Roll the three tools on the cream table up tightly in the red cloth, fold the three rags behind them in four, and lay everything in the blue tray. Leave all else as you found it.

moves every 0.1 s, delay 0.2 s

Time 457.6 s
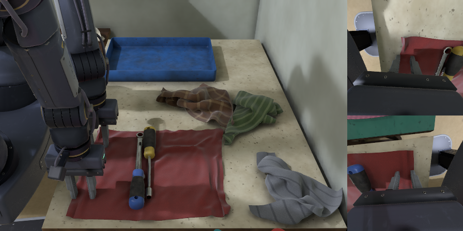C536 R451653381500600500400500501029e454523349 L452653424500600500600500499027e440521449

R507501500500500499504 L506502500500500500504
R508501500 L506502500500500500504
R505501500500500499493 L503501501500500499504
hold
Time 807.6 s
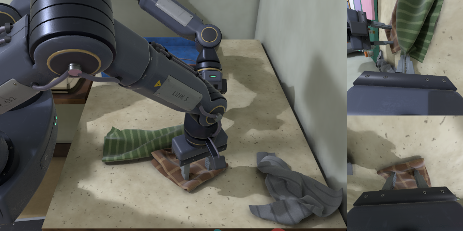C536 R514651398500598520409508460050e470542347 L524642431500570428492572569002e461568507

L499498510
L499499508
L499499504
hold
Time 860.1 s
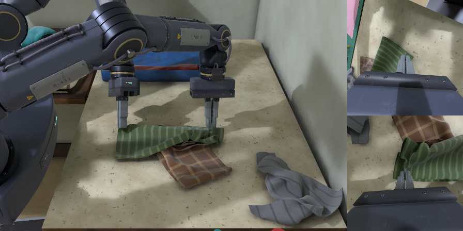C536 R526649437500594465401496490003e473568405 L466649437499582443456551574002e440543516

hold
hold
R499499499500500500500 L499499499500500500500
hold
hold
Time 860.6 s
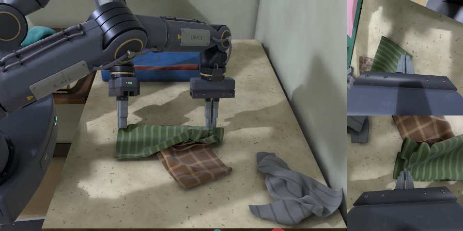C536 R526649438499594465401496490003e473568406 L466649437500583444457551575002e440543516

hold
R501499499501500499525 L497500499500501500520
R502500499501500498500 L496500499
R503500498
R502501498 L497500500
R502501499501500499500 L498500501501500500500
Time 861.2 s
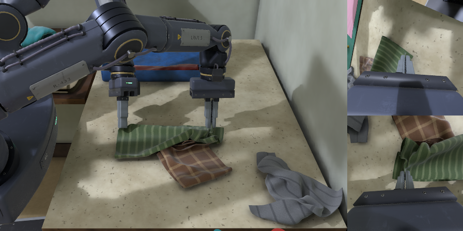C536 R526649438500594466401496490002e473568405 L466649437499583444457551575013e440543516

R502501500502500500500 L498500502502500500500
R502498500503500500500 L497499505503500500500
R502497500504500500500 L496499507504500500500
R502493500505500499500 L495499508505500500500
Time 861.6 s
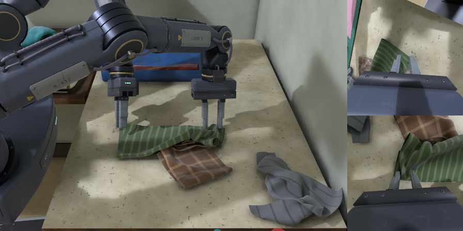C536 R527650438500594467401497490028e474568405 L465650438499583445457550575022e440541515

R500491499506500500500 L496498507505500500500
R499489499506500500500 L496498507505500500500
R498488499505500500500 L496498506505500500500
R498488498505500500500 L496498505505501500500
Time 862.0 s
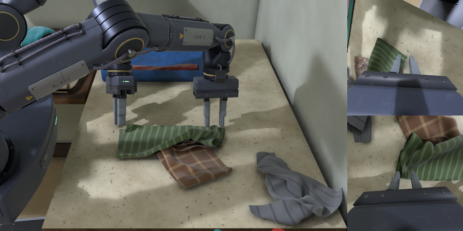C536 R528647438501597474401498490028e475564400 L464649442499587450457545578022e438537512

R498488497505500500500 L497496504505501500500
R498489495505500500500 L498494503506501499500
R497490493504500500500 L499492501506502499500
R497490490505500500500 L499491500506503499500
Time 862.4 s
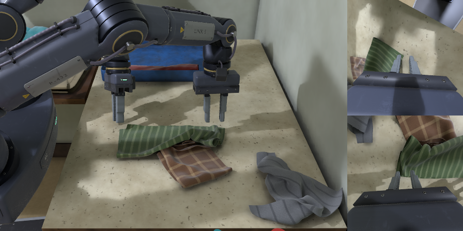C536 R528642437501598481401499490028e475558395 L463648444499590456457539582022e437532507

R497491489505500500500 L499490499506503499500
R498491489505500500500 L499489498506503499500
R497491489505500500500 L500489498506504499500
R497491489505500500500 L500489499506504499500
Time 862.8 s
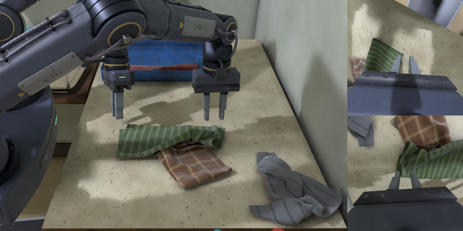C536 R527639434501599487401500490028e474552388 L462645444499593464461533586022e434526501

R496491489504500500500 L500489499506503499500
R496491489504500500500 L500489499506503499500
R497491490505500500500 L500489499506503498500
R498492490505500500500 L500490499505503498500
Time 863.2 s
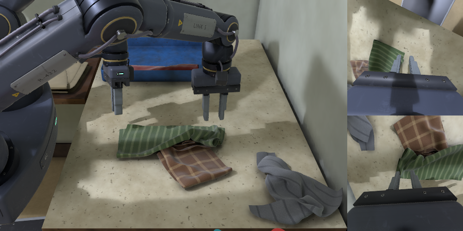C536 R526635430501600494401500490028e474546381 L463640444499596472466526590022e432522496

R498493492504500500500 L499492499504503499500
R498495494 L499494500503502500500
R498496496501500500500 L499496499502501500500
L499498499501501500500
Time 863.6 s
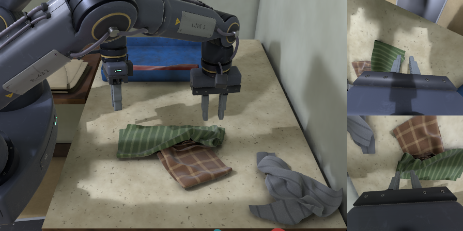C536 R525633426501600500401501490028e473543375 L463637444499598479471520593022e429519493

hold
hold
R499500499501500500508 L500500499500501500524
L500500498501504499500
